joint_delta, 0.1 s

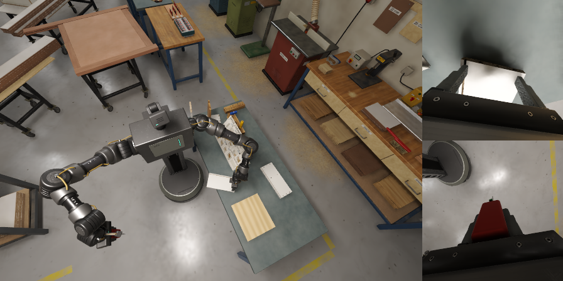R joints 144 40 -144 96 -74 37 -129, 503 -423 496, -1 1 -100, 99 -15 -1, 42. L joints 69 51 -114 90 -49 -14 4, 434 408 28, 0 1 -100, 83 -55 0, 98. Torso joints 867. Base. Camera 700 17 1575, -42 22 -88, 40 92 4

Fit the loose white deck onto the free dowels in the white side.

R499496501496499503500490 L490485499497506497491501 B500500500
